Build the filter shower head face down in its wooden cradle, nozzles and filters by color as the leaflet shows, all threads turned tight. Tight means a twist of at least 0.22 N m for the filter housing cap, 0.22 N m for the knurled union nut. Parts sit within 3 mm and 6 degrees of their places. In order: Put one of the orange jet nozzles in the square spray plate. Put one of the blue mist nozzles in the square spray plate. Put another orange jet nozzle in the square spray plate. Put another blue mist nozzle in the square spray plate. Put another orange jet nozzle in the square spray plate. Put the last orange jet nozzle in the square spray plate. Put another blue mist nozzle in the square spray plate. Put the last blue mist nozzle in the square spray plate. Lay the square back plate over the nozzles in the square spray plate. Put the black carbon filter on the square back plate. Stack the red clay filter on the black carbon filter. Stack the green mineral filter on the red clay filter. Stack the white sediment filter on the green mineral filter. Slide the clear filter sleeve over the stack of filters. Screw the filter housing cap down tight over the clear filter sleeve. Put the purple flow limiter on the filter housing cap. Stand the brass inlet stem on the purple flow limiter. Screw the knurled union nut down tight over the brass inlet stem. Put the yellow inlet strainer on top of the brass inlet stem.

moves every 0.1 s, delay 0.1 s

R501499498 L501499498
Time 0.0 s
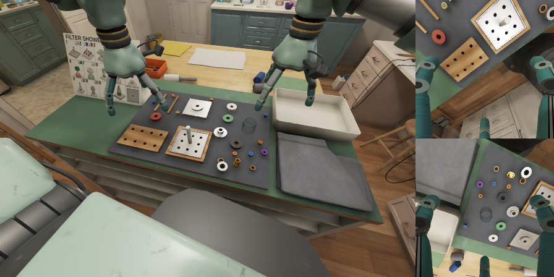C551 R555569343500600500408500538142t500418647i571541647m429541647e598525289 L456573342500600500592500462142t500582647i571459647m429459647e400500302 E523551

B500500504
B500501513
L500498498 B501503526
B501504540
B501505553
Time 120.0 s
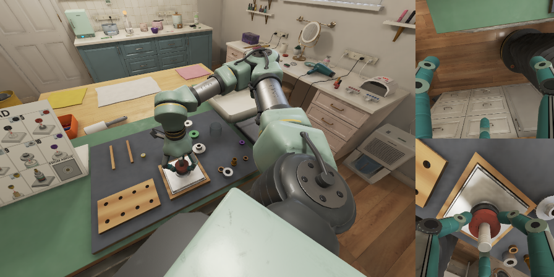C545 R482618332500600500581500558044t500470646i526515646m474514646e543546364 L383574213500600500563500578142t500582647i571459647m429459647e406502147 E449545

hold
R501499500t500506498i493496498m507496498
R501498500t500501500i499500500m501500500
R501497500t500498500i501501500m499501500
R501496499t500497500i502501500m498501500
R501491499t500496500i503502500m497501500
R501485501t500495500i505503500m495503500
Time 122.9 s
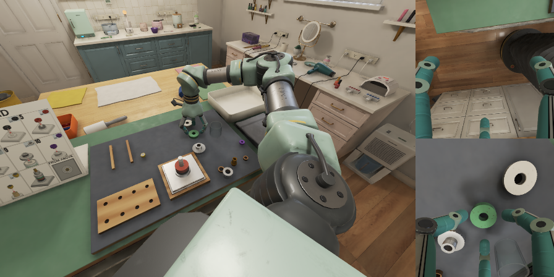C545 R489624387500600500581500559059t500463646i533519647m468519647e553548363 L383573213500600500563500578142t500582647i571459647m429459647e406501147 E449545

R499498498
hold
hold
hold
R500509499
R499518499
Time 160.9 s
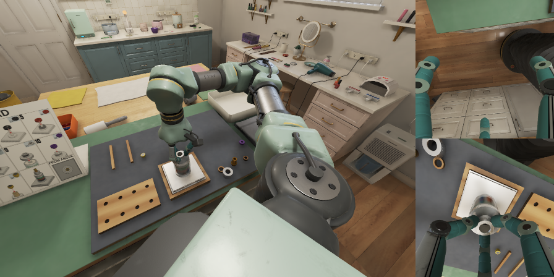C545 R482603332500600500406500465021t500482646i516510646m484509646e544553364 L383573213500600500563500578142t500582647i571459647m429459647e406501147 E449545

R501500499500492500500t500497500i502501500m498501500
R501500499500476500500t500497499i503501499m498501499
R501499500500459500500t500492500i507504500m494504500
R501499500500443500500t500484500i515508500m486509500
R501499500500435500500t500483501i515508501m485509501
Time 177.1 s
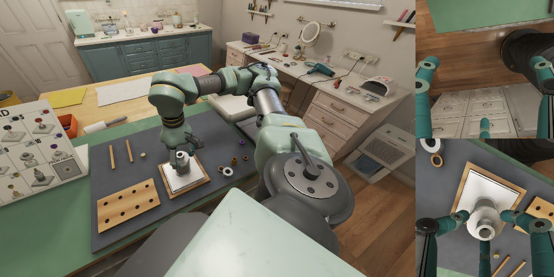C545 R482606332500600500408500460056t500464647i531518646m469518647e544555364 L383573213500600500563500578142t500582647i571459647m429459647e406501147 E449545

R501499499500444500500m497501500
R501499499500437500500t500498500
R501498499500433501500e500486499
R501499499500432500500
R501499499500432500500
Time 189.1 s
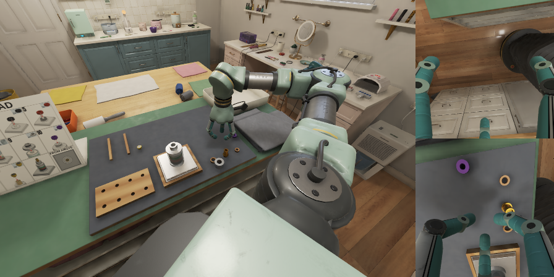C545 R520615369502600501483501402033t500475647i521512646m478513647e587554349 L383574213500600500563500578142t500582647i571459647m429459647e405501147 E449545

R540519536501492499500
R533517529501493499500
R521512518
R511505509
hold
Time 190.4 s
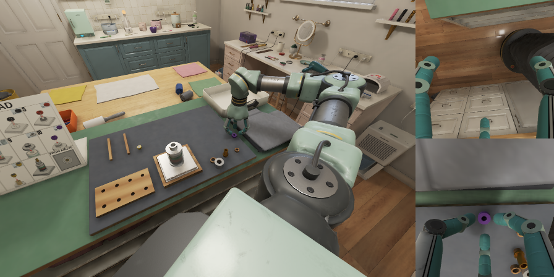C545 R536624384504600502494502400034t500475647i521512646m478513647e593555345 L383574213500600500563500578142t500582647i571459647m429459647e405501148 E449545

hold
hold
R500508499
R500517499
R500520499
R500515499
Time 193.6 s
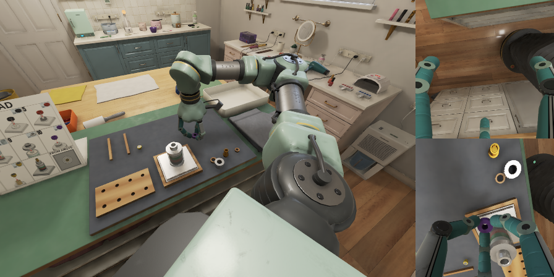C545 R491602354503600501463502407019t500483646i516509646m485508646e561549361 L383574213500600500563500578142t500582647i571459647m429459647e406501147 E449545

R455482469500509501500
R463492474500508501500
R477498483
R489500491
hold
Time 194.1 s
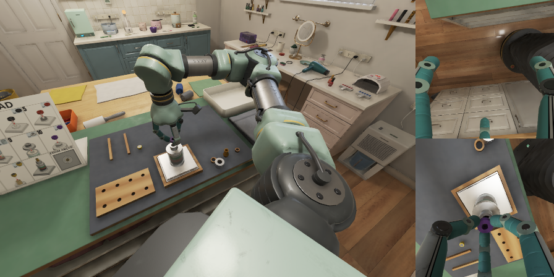C545 R475596343502600501453502412019t500483646i516509646m485508646e541546364 L383574213500600500563500578142t500582647i571459647m429459647e406501147 E449545

hold
hold
hold
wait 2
R502499500
hold
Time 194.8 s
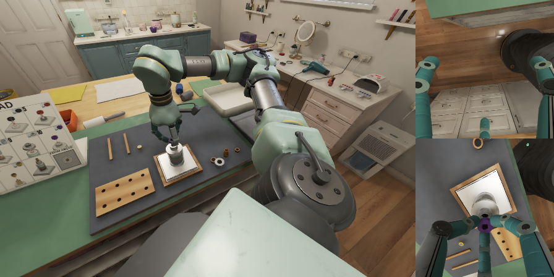C545 R474597343502600501453501412019t500483646i516509646m485508646e540547364 L383574213500600500563500578142t500582647i571459647m429459647e406501147 E449545

hold
R501499500
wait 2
R501504499
R502509499500500501500
R502512499
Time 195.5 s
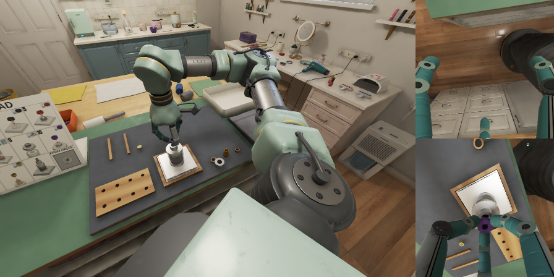C545 R474597343502600501453501412019t500483646i516509646m485508646e540547364 L383574213500600500563500578142t500582647i571459647m429459647e406501147 E449545

R502512499
R501508499
hold
hold
hold
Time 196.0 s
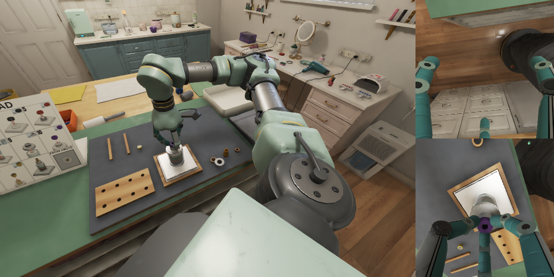C545 R475601343501600501453501412018t500483646i516509646m485508646e541549364 L383574213500600500563500578142t500582647i571459647m429459647e406501147 E449545

Ri489495495m509495496
R501500500t500504498i495497497m505497498
R501499500t500499500i500499500m501500500
R501498500t500498500i501501500m499501500
R501497499t500497500i502501500m498501500
R501494499t500497500i503502500m497502500
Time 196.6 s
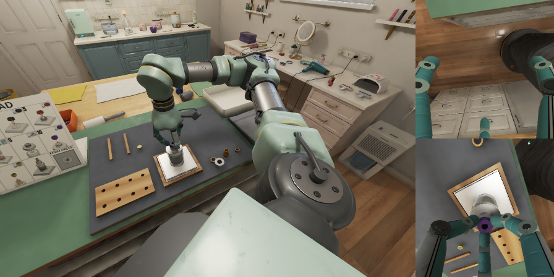C545 R475601343501600501453501412022t500481647i517509646m484509647e541549364 L383574213500600500563500578142t500582647i571459647m429459647e406501148 E449545

R501488499t500496500i503502500m497502500
R507483501500496500500
R517480504500489500500m498501500
R529484506500482500500t500499500
R538493508499477500500t500499500m499501500
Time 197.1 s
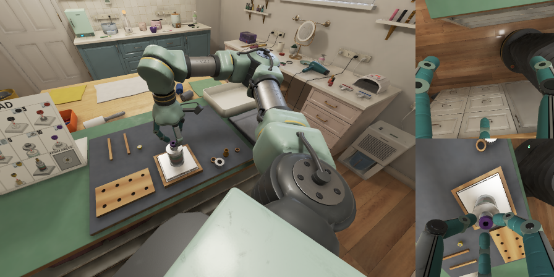C545 R477596344501600501459501409030t500477647i520511646m480511647e543547364 L383574213500600500563500578142t500582647i571459647m429459647e406501147 E449545

R544503510499475500500
R546510511500475500500
R545512511500475500500
R545513510500475500500
R544514510500474500500
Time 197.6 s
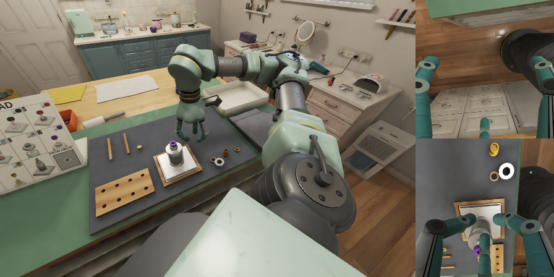C545 R494598348500600500492500400031t500476647i520511646m480512647e561547361 L383574213500600500563500578142t500582647i571459647m429459647e406501147 E449545

R544514510500474500500
R544515510500474500500
R544516509500475500500
R543520509500475500500
R540523508500475500500
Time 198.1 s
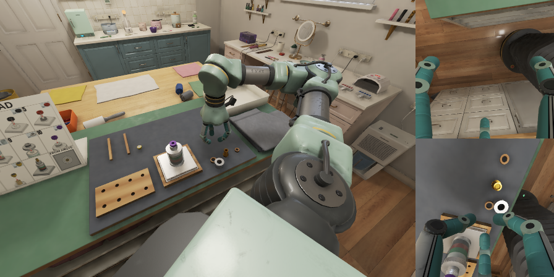C545 R512605353500600500528500404031t500476647i520511646m480512647e580552353 L383574213500600500563500578142t500582647i571459647m429459647e406501147 E449545

R534528507500475500500
R526532506501476500500
R517529504501480500500
R509519501
hold
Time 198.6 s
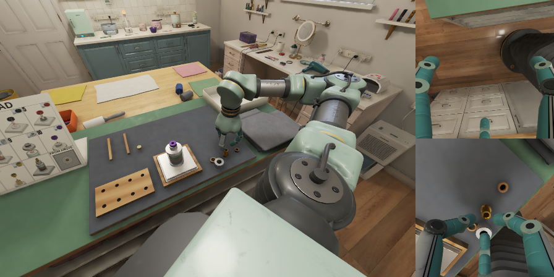C545 R523617356500600500558500418031t500476647i520511646m480512647e593555345 L383574213500600500563500578142t500582647i571459647m429459647e405501148 E449545

hold
hold
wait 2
R501509499
R501519499t500504499i496498499m505497499
R501522499t500502500i499500500m501499500
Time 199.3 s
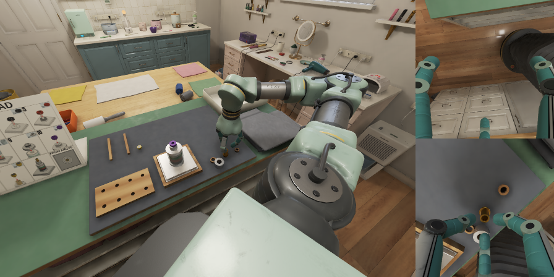C545 R524619356500600501560501420031t500476647i520511646m480512647e593555344 L383574213500600500563500578142t500582647i571459647m429459647e405501148 E449545

R500517499t500503499i496498499m504498499
R500509499t500500501i501500501m499501501
hold
hold
Rm499500500
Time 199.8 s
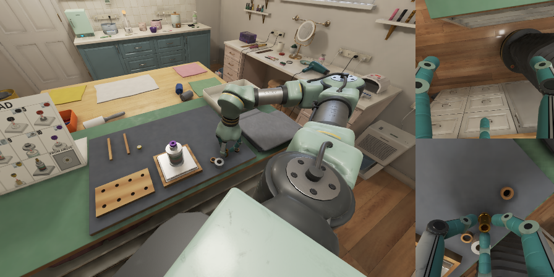C545 R524625356500600500560500420026t500479647i518510646m482511647e593556345 L383574213500600500563500578142t500582647i571459647m429459647e405501148 E449545

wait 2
Rt500506500i495498500m505497500
R501499499
Rt500506500i495497500
Rt500506500i495497500m505497500
Rt500506500i495497500m505497500
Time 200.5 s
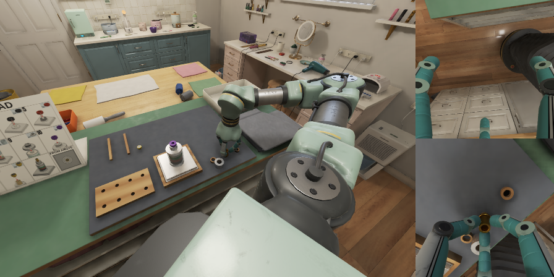C545 R524626356500600500560500420017t500484647i514508647m485508647e593556345 L383574213500600500563500578142t500582647i571459647m429459647e405501148 E449545

Rt500501499i495497499m501500499
R500498499t500505497i494497497m506497497
R500496499t500509494i490494493m511494493
R500491499
R499487498500499500500t500509496
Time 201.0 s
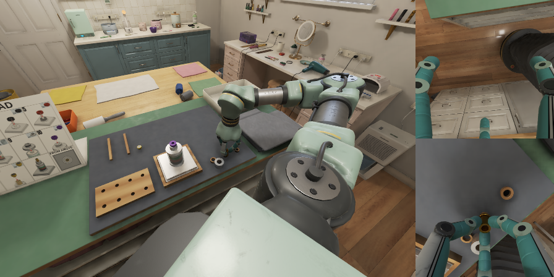C545 R524625356500600500560500420013t500486646i512507647m487508647e593556345 L383574213500600500563500578142t500582647i571459647m429459647e405501148 E449545

R490482496500493500500t500508497i491494495
R480478494500485500500m510493495
R471475492500479500500
R468474491500477500500
R466474491500476500500
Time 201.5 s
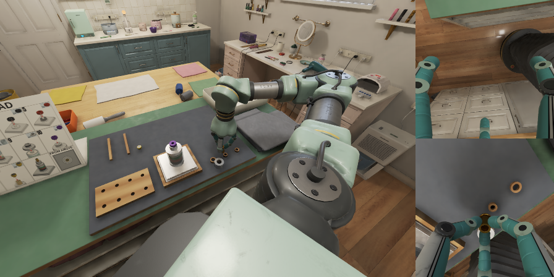C545 R517618354500600500572500430013t500486647i512507646m487507647e589555348 L383574213500600500563500578142t500582647i571459647m429459647e405501148 E449545

R466474490500476500500e465489520 Le499500501
R466474491500476500500
R467474491500476500500
R467474491500476500500
R467474490500476500500
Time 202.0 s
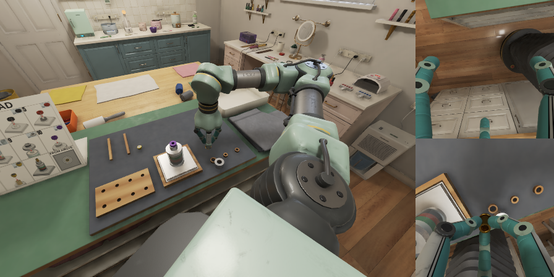C545 R504608351500600500591500458013t500486647i512507646m487507647e575551356 L383574213500600500563500578142t500582647i571459647m429459647e405501148 E449545

R467474490499476500500
R467474490500476500500
R467474491500476500500
R466474491500476501500
R466475491500476501500
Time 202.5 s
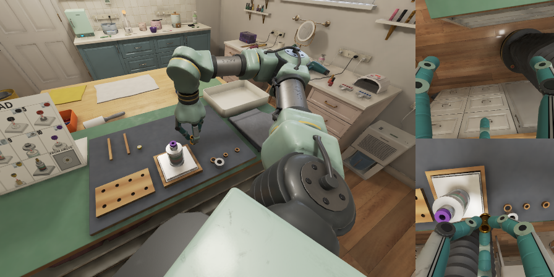C545 R490597347500600500600500491013t500486647i512507646m487507647e560545361 L383574213500600500563500578142t500582647i571459647m429459647e406502147 E449545

R466477490500476501500
R467483490500476500500
R469490491500478500500
R478496494500485500500
hold
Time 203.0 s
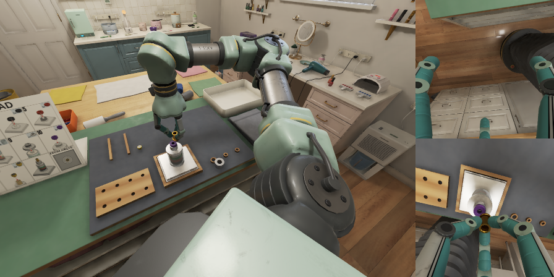C545 R476590344500600500597500525012t500486647i512507646m487507647e545538363 L383574213500600500563500578142t500582647i571459647m429459647e406502147 E449545

hold
hold
R502499499
hold
hold
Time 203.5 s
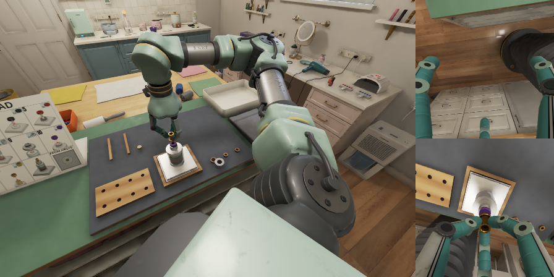C545 R474591343500600500596500528012t500486647i512507646m487507647e542538363 L383574213500600500563500578142t500582647i571459647m429459647e406502147 E449545

R501503499
R501508499
R502512499
R501513499
R501509499
hold
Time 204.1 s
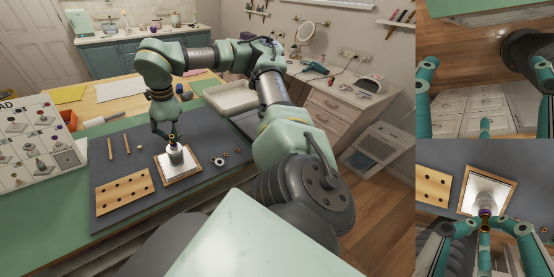C545 R475594343500600500596500528012t500486647i512507646m487507647e542540363 L383574213500600500563500578142t500582647i571459647m429459647e406502147 E449545

hold
Rt500509496i490494495m512493494
Rt500511495i489493494m513492493
Rt500512494i487492493m514491492
Rt500506497i493496497m507495496
R501499500t500499500i499500500m500499500
R501498500t500498500i501501500m499501500
R501497500t500497500i503501500m498501500
R501494499t500496500i504502500m497502500
R501488499t500492500i507504500m493504500
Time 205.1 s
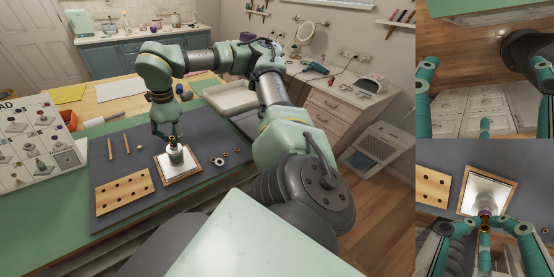C545 R474595343500600500596500528016t500484647i514508647m485508647e542540363 L383574213500600500563500578142t500582647i571459647m429459647e406502147 E449545

R506481499500498500500t500485500i513508500m487508500
R515473499500495500500i511506500m489506500
R530479499500492500500
R547495499500490500500
R559514499500489500500
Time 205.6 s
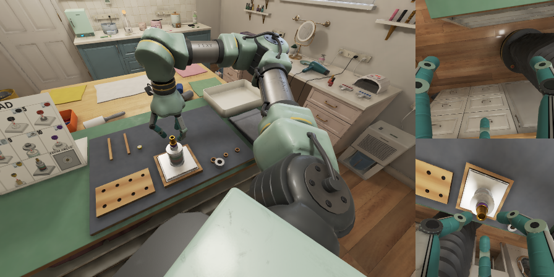C545 R478588343500600500595500532045t500469647i526515647m473515647e546537362 L383574213500600500563500578142t500582647i571459647m429459647e406502147 E449545

R564527500500488500500
R563535500500488500500
R560539499500488499500
R555544499500488499500
R547550499500488499500
